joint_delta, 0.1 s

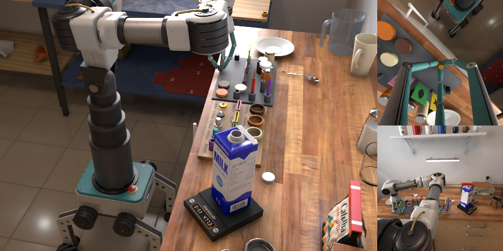R joints 102 11 -94 119 96 -84 3, 413 119 933, 0 0 -100, -24 97 0, 13, tips 0 -12 199, 12 7 199, -11 7 200. Torso joints 318. Base. Camera 582 -1231 1770, -16 76 -63, 98 21 0

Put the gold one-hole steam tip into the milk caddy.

R500502501501501499494488t500508497i487493496m513491495
